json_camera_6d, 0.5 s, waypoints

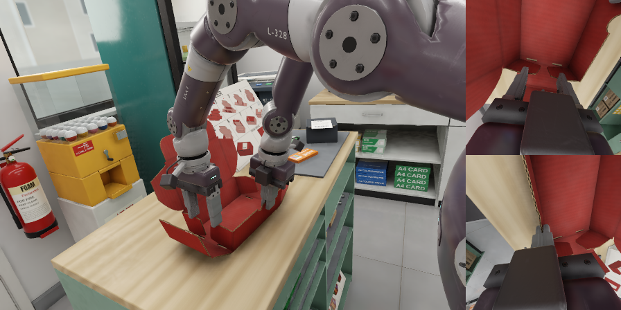R 88 117 701, -2 87 49, -78 -33 53, 3. L -64 138 643, 12 92 37, 79 14 -60, 60. Base. Camera 432, -14 -92 -37
{"right": {"position": [0.088, 0.117, 0.701], "rotation": [-0.626, 0.373, -0.685, -0.780, -0.325, 0.535], "gripper": 0.003}, "left": {"position": [-0.064, 0.138, 0.643], "rotation": [0.607, -0.361, 0.707, 0.785, 0.140, -0.603], "gripper": 0.060}, "base": [0.000, 0.000, 0.000]}

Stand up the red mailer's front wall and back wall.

{"right": {"position": [0.087, 0.105, 0.698], "rotation": [-0.667, 0.352, -0.656, -0.744, -0.341, 0.574], "gripper": 0.023}, "left": {"position": [-0.062, 0.144, 0.646], "rotation": [0.607, -0.362, 0.707, 0.784, 0.126, -0.608], "gripper": 0.060}, "base": [0.000, 0.000, 0.000]}
